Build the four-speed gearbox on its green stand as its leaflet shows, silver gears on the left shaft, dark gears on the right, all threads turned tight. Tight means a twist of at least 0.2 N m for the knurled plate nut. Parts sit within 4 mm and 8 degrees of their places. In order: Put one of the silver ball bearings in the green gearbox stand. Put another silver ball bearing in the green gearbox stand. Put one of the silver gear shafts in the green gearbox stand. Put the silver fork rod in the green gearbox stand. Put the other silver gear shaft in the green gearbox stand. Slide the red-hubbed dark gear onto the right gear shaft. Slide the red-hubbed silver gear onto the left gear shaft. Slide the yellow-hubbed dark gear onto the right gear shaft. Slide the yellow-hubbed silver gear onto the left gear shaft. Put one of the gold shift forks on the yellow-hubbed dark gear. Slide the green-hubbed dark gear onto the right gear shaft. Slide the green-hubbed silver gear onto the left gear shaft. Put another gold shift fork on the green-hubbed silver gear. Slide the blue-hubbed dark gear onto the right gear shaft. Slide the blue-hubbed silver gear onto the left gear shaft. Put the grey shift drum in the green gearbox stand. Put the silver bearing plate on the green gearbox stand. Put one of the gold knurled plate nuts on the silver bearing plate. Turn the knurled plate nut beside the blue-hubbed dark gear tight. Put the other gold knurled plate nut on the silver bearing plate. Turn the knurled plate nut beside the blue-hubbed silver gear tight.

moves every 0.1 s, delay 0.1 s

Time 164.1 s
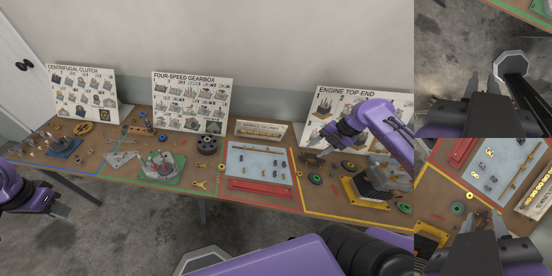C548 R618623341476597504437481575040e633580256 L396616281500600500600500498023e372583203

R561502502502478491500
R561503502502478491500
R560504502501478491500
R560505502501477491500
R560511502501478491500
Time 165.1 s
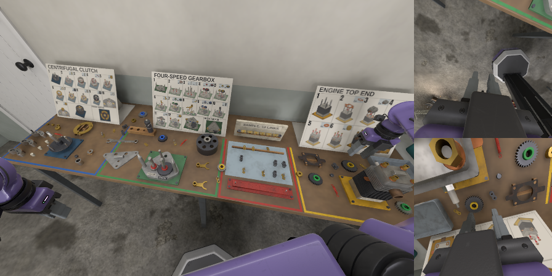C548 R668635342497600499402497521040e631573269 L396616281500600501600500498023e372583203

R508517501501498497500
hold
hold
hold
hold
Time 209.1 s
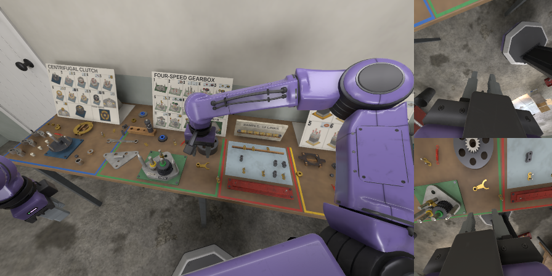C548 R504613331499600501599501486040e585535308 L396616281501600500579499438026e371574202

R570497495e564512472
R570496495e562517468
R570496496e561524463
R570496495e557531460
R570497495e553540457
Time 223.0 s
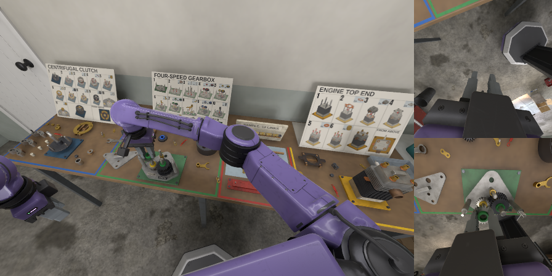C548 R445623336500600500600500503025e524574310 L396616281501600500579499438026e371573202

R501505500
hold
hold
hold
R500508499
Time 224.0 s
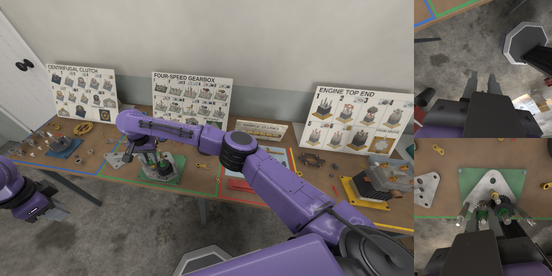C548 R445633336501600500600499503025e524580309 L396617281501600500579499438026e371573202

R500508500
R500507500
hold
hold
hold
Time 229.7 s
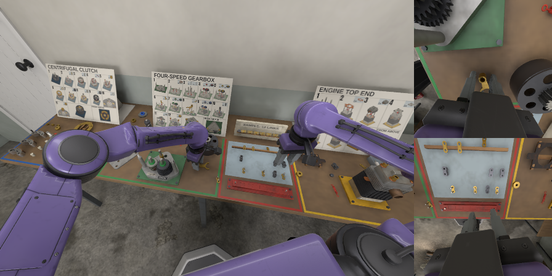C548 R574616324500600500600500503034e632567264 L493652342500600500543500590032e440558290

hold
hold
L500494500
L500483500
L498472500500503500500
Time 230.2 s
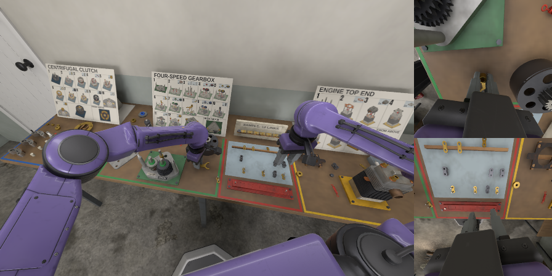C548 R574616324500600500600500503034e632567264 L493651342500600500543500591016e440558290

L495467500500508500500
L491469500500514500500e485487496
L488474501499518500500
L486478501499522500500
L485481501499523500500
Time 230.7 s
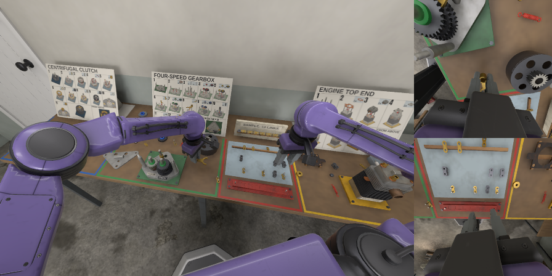C548 R574616324500600500600500503034e632567264 L490638342500600500557500582016e435551288

L485481501500524500500
L485481501500524500500e482497496
L485481501500524500500e482499496
L484483501500524500500
L485484502500523500500
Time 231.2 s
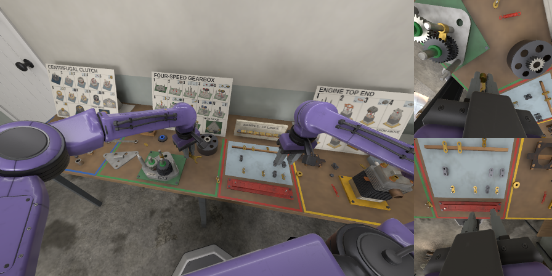C548 R574616324500600500600500503034e632567264 L483629343500600500585500553016e426549286

L486484501500523500500
L486484501500523500500
L485483501500524500500e485501496
L485484501500524500500e485502496
L484484501500524500500e485503496
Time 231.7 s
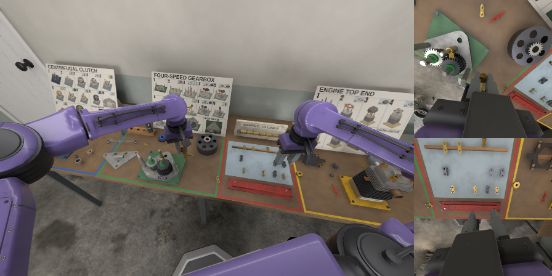C548 R574616324500600500600500503034e632567264 L477623343500600500597500523016e420548285

L484486501500524500500
L485489501500524501500
L486492501500523501500
L486495501500523500500
L485497501500523500500e487509497
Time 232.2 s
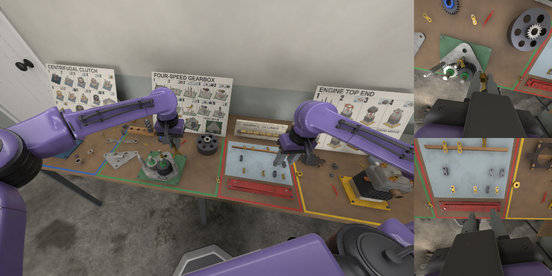C548 R574616324500600500600500503034e632567264 L470617344500600501599500483016e414550282

L485499501500524500500
L485500501500524500500
L486500501500524500500
L486500501500523500500
L485500501500523501500e490510497
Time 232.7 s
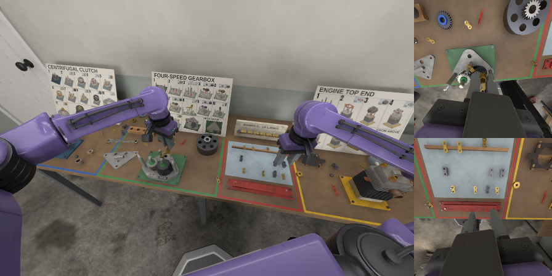C548 R574616324500600500600500503034e632567264 L464617344501600501587500452016e409553281

L485501501500523500500
L485501501500524500500
L485501501500524500500
L486501501500524500500
L487502501500523500500
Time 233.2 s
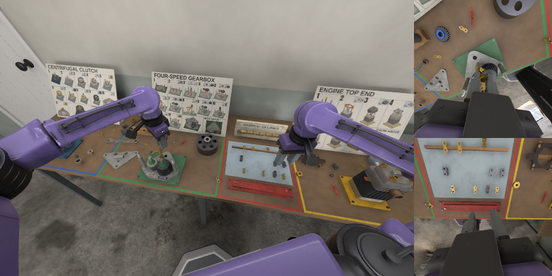C548 R574616324500600500600500503034e632567264 L458617345501600500564500424016e405557280

L489504501500522500500e493510497
L491508500500518500500e494512498
L492514500500511501500e495514499
L494516500e496509498
Le498505499
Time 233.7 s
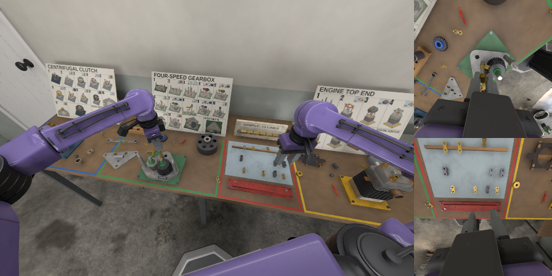C548 R574616324500600500600500503034e632567264 L453622345500600500541500409016e402562279

hold
hold
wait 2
L500501500
L500502500
L500503499500500499500
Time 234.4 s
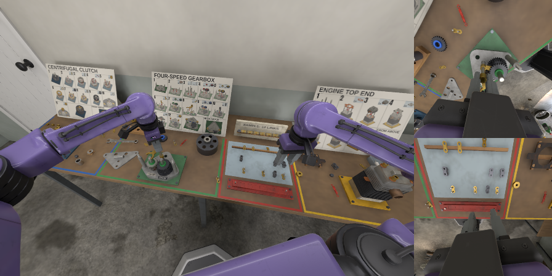C548 R574616324500600500600500503034e632567264 L453623345500600500542500409016e402562279

L500504499
L499505500
L500505500
L500506500
L500505500
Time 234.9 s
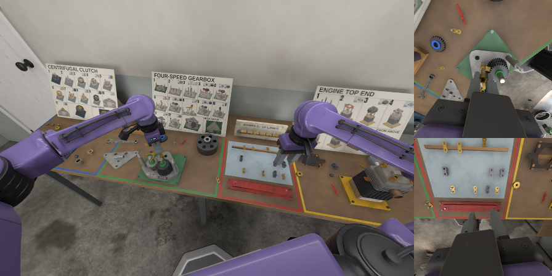C548 R574616324500600500600500503034e632567264 L452625345501600500541500409016e401563278

L500505500
hold
hold
hold
L500507499500500501500
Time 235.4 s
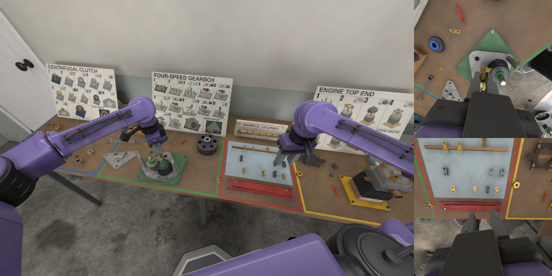C548 R574616324500600500600500503034e632567264 L453627345501600500541500409016e401564279

L500513499500499501500
L500516499
L500513500
L500510500
L500509500
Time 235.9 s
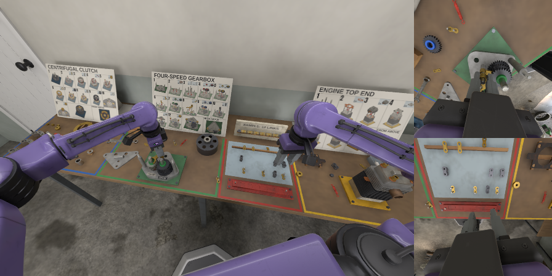C548 R574616324500600500600500503034e632567264 L453632345500600500542500409016e402566279

hold
hold
hold
L499500499500500500510
Le499505500
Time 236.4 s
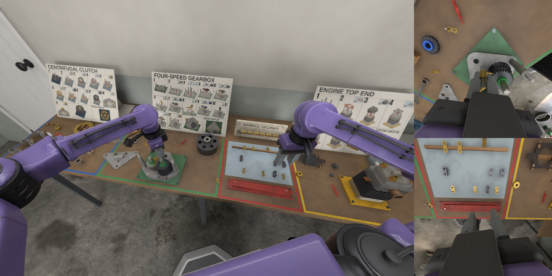C548 R574616324500600500600500503034e632567264 L453634345500600500542500409016e402567279

hold
L500500500
L500499501
L500490500
L500478500
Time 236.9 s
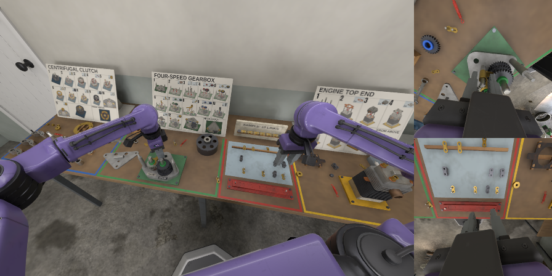C548 R574616324500600500600500503034e632567264 L452634345500600500542500409026e402568279

L500463500
L500456500
L501465499e500485498
L500481499e500494499
L500494500e500498499
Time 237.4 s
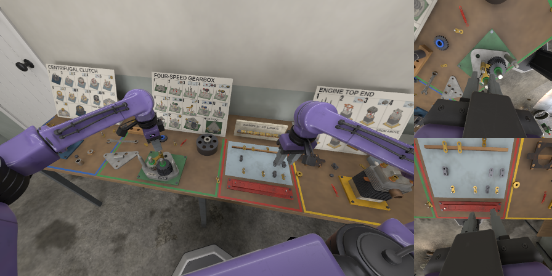C548 R574616324500600500600500503034e632567264 L452619345500600501542500409026e401560278

Le501498500
hold
hold
hold
B500500502
B500500509
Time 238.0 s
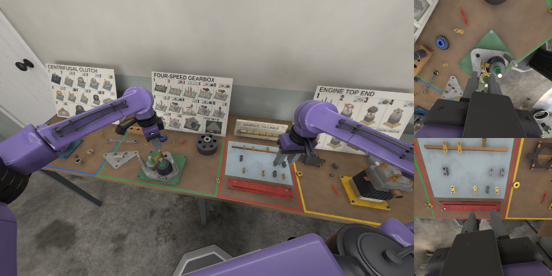C548 R574616324500600500600500503034e632567264 L453618345500600500542500409026e402560278

B500500520
R499500500 L499500499 B500500532
L498500499 B500500543
R498500500 B500500552
L498500500 B500500560
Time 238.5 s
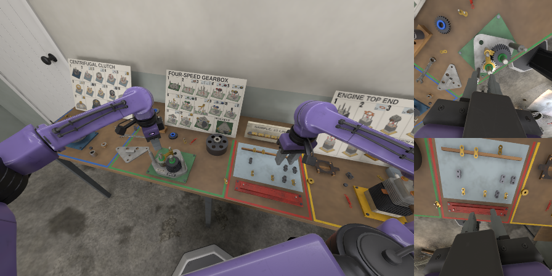C548 R574616324500600500600500503034e633567262 L452618345500600500542500409026e403560280

R499500500 B500500568
B500500574
R499499500 L499500499 B500500579
R499499500 B500500582
L499500499 B500500585
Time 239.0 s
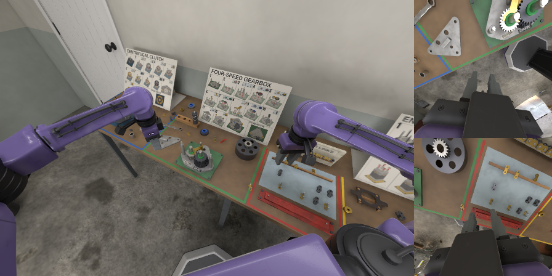C548 R573616324500600500600500503034e633567261 L452618345500600500542500409026e403560281

B500500586
B500500585
B500500582
B500500578
B500500573
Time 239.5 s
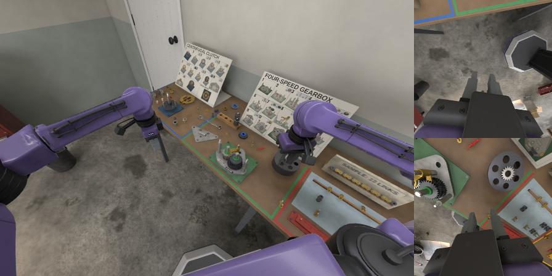C548 R573616324500600500600500503034e632567265 L452618345500600500542500409026e401560278

B500500567
B500500559
L501500500 B500500550
B500500540
R501500499 B500500530
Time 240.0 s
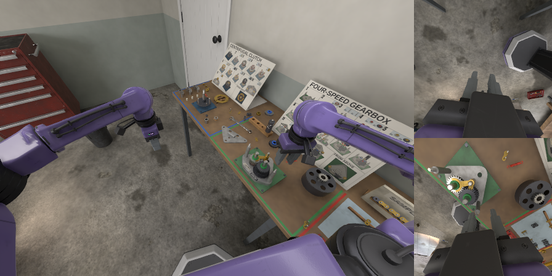C548 R573616324501600500600499503034e633567263 L452618345500600500542500409026e402560279

B500500519
L502499500
R501500500
hold
R501500500
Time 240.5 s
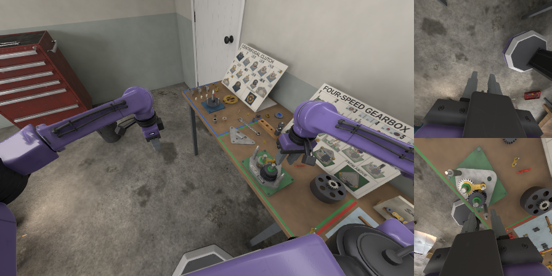C548 R573616324500600500600500503034e632567265 L453618345500600500542500409026e402559278

hold
hold
R505502508500500500506
R510504517500499500500
R518508530500498500500
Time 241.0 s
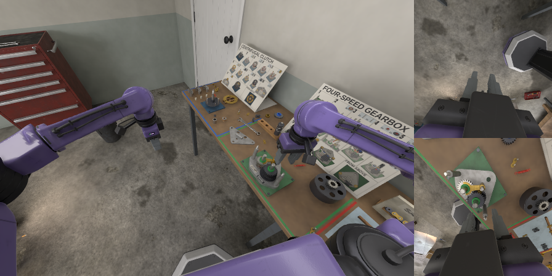C548 R575616325500600500600500503040e632567265 L453618345500600500542500409026e402559278

R523511539500497500500
R528514546500497500500
R529516548500497500500
R530518549501497500500
R530520549501497500500
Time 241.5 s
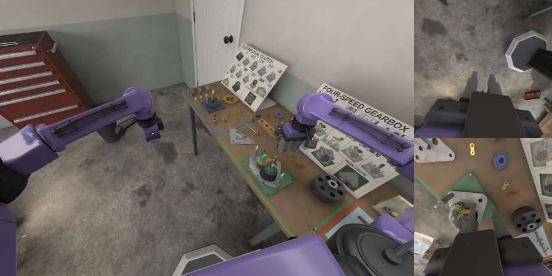C548 R585622343500600499600500507040e630569272 L452618345500600500542500409026e402559278

R530521549501497500500
R529522548501497499500
R527523545501497499500
R523525539
R516524526
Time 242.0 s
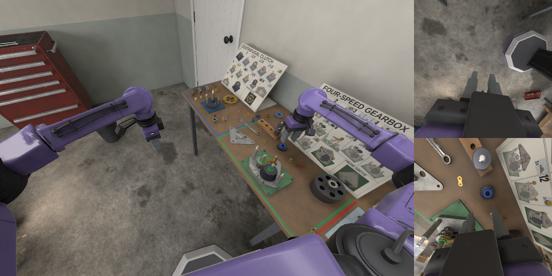C548 R599632365500600499599500512040e623574286 L452618345500600500542500409026e402559278

R509521514
R503514505
R501506501501499500500
hold
hold
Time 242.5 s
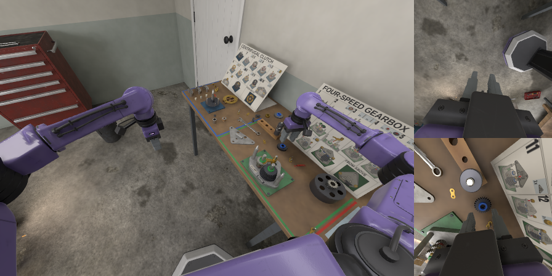C548 R601638369500600499599500513040e622575288 L452618345500600500542500409026e402559278

hold
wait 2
R499509500
R499519501e498508501
R499527501501500500500
R500527501
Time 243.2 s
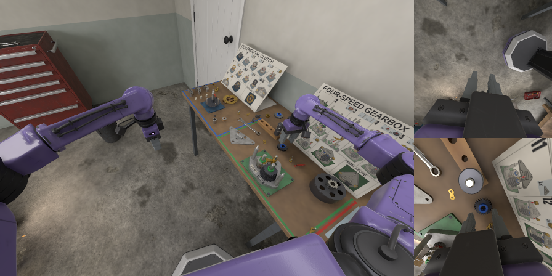C548 R601642369500600500599500513040e622576289 L453618345500600500542500409026e402559278

R501523500
R501518499
R500511499
hold
hold
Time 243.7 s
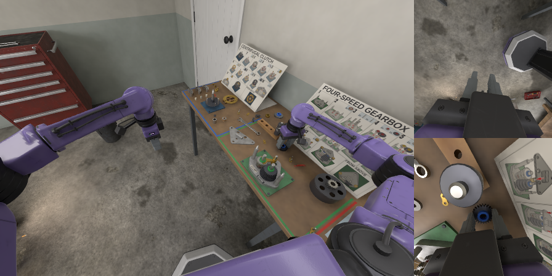C548 R601650369500600500599500513040e621579289 L452618345500600500542500409026e402559278

R500500500
R500500500
R500500500500500500460
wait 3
R500498500
R499490500
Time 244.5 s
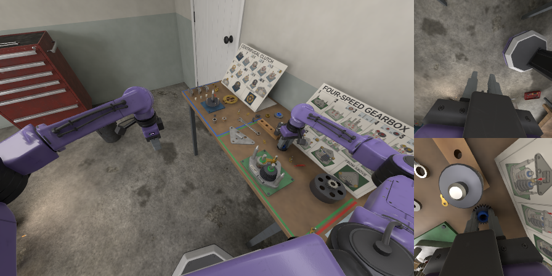C548 R601651369500600501599500513025e621579289 L452618345500600500542500409026e402559278

R499479499
R495465494
R491456488
R483452478500499500500
R478454470499498500500
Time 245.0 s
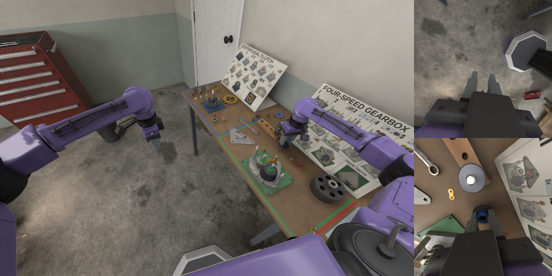C548 R599641367500600501599500513025e623576287 L452618345500600500542500409026e402559278

R472460462499497500500
R469465458499497500500
R466470455499497500500
R465474453499497500500
R463479452499497500500
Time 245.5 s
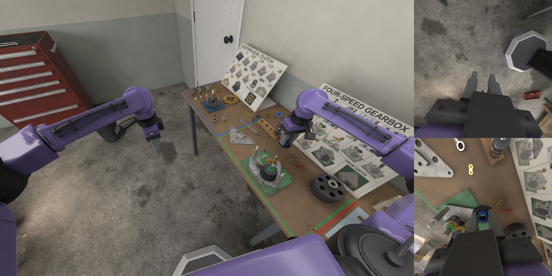C548 R588624352500600501599499517025e628571278 L452618345500600500542500409026e402559278

R463484451499496501500
R464491452499496501500
R468498456
R476507469499498500500
R486513482
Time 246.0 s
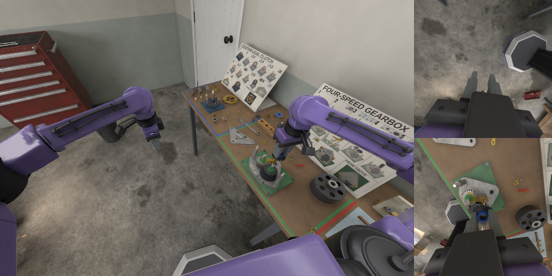C548 R572617332500600501598500522025e630569271 L452618345500600500542500409026e402559278

R494512493
hold
hold
R500500499
hold
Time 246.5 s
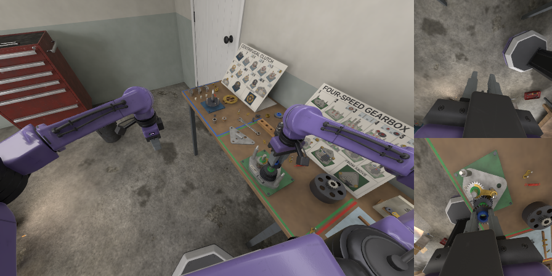C548 R569621327500600500597500523025e631569270 L452618345500600500542500409026e402559278

hold
R500501499
R500502499
R500504499
R500504499
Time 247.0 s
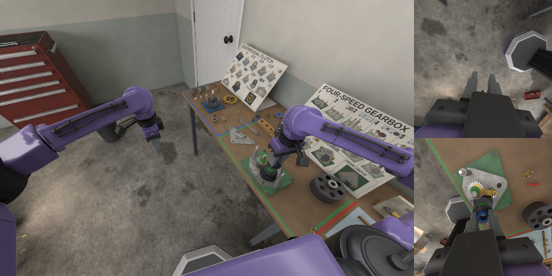C548 R569622327500600500597500523025e631569270 L452618345500600500542500409026e402559278

R500505499
R501505500
R500505500
R500504500
hold
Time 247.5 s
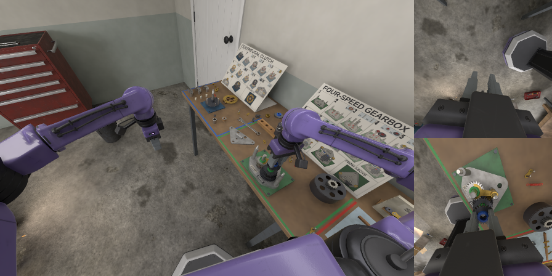C548 R569624327500600500597500523025e631569270 L452618345500600500542500409026e402559278

R500501500
hold
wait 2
R500507500
R500514500
R500516499
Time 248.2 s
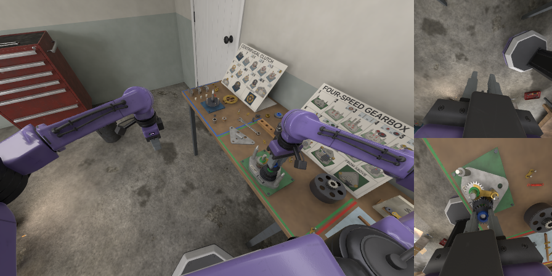C548 R569626327500600500597500523025e631569270 L452618345500600500542500409026e402559278

R500513499
hold
hold
R500500500
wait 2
R500500500500500500510 L500489500
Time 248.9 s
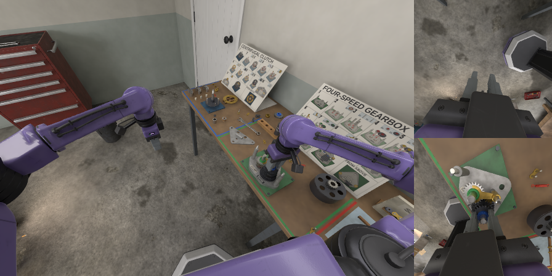C548 R569630327500600500597500523025e631570270 L452618345500600500542500409026e402559278

R500500500500500500508 L500480500
L500479500
R500498500 L500487499
R500489500
R499478501500499500529
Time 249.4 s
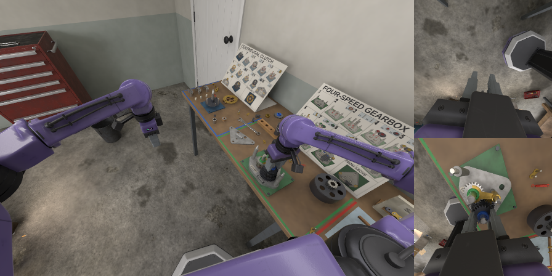C548 R569630327500600500597500523033e631570270 L452612345500600500542500409026e402556278

R497471505500495500500
R496471511500490500500
R494479516500484500500
R493488520500480500500
R492495522500478500500
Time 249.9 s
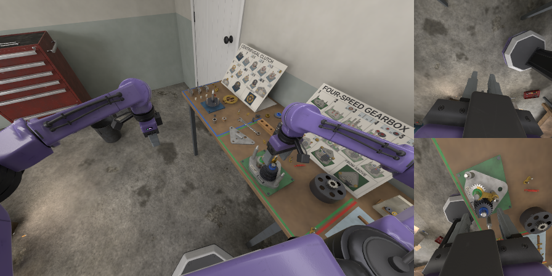C548 R568620331500600501593500536062e629569275 L452612345500600500542500409026e402556278

R492498523500477500500
R492499523500477500500
R491499523500477500500
R491499523501477500500
R491499523501477500500
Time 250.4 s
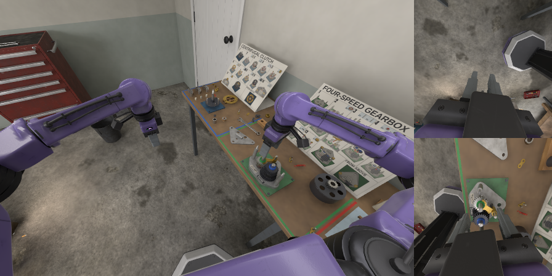C548 R564619340500600500578500563062e625570282 L452612345500600500542500409026e402556278

R492500523501477500500
R491499523500476500500
R491499523500476500500e486505518
R491499523501477500500e486506518
R492499523501477500500e486507517
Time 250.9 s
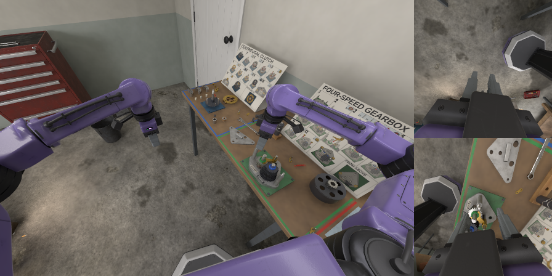C548 R560618350499600500550500586062e620571291 L452612345500600500542500409026e402556278

R491499523501477500500
R491501523501477500500
R491505523500477500500
R492510524500477500500
R492513524501477500500
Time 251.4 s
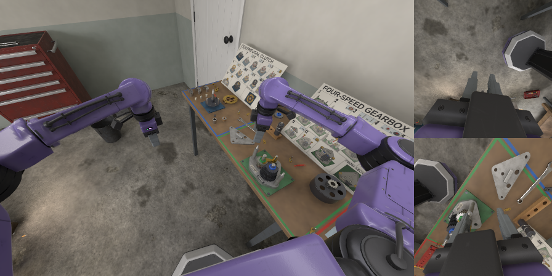C548 R557619360499600500517500599062e613573299 L452612345500600500542500409026e402556278

R491516523501477500500
R491517523501477500500
R491518523501476500500e481515513
R491517523501476500500
R492518523501477500500
